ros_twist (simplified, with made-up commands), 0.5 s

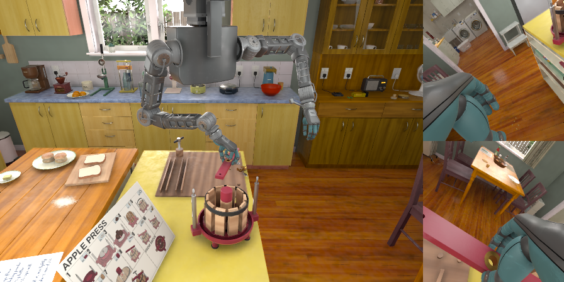R 326 -42 1060, -1 1 -100, 74 67 0, 31, tips 15 23 124, 24 70 126, 6 70 125, -10 43 56. L 389 404 1122, 0 0 -100, -94 33 0, 36, tips 15 -22 124, 24 -73 125, 6 -73 125, -10 -40 67. Base. Camera 1245 -629 1692, -79 43 -44, 47 88 0

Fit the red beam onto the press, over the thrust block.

right_twist: {linear: {x: 0.155, y: -0.105, z: 0.083}, angular: {x: 0.01, y: -0.01, z: -0.71}}
right_gripper: {position: 0.016}
right_thumb: {thumb_x: 0.000, thumb_y: 0.000, thumb_z: 0.000}
right_index: {index_x: 0.000, index_y: 0.000, index_z: 0.000}
right_middle: {middle_x: 0.000, middle_y: 0.000, middle_z: 0.000}
right_ring: {ring_x: 0.000, ring_y: 0.000, ring_z: 0.000}
left_twist: {linear: {x: 0.000, y: 0.000, z: 0.000}, angular: {x: 0.00, y: 0.00, z: 0.00}}
left_gripper: {position: 0.036}
left_thumb: {thumb_x: 0.000, thumb_y: 0.000, thumb_z: 0.000}
left_index: {index_x: 0.000, index_y: 0.000, index_z: 0.000}
left_middle: {middle_x: 0.000, middle_y: 0.000, middle_z: 0.000}
left_ring: {ring_x: 0.000, ring_y: 0.000, ring_z: 0.000}
cmd_vel: {linear: {x: 0.000, y: 0.000}, angular: {z: 0.000}}
